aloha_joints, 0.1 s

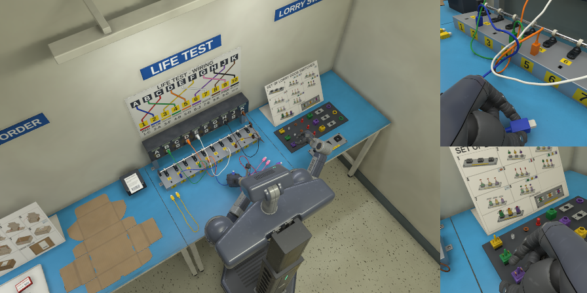R joints 79 23 -15 103 45 -87 15, 395 -511 175, 50 41 -77, 64 -77 0, 12, tips 15 28 124, 15 66 125, 7 43 74, -10 40 66, -21 39 60. L joints -39 25 -28 72 -41 -87 138, 475 -107 31, 55 -35 -76, -53 -85 1, 5, tips 15 -32 125, 16 -59 126, 7 -45 63, -10 -43 56, -22 -41 51. Torso joints 599. Base. Camera -351 401 1855, 48 -25 -84, -53 -85 -5
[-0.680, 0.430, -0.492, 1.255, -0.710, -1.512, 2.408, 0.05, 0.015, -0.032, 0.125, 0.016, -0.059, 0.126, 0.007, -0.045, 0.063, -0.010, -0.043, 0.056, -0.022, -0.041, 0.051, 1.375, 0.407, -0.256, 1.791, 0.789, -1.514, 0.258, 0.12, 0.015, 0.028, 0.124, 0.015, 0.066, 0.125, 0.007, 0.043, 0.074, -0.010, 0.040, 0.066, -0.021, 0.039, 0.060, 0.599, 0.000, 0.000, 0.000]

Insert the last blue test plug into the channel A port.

[-0.787, 0.596, -0.428, 1.014, -0.673, -1.669, 2.606, 0.00, 0.017, -0.053, 0.118, 0.018, -0.041, 0.119, 0.006, -0.045, 0.063, -0.010, -0.043, 0.056, -0.021, -0.041, 0.052, 1.375, 0.407, -0.256, 1.791, 0.789, -1.514, 0.257, 0.11, 0.014, 0.029, 0.124, 0.015, 0.066, 0.125, 0.006, 0.043, 0.074, -0.010, 0.040, 0.066, -0.021, 0.039, 0.060, 0.599, 0.000, 0.000, 0.000]
